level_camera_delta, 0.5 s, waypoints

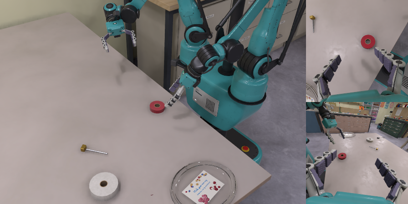R -146 710 1251, 26 29 -92, -97 11 -23, 116. L 70 813 1016, -52 85 9, 20 2 98, 104. Camera 1669, 0 64 77, 100 0 0

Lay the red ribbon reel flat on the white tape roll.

R499500500500500500500 L461537563500500490500
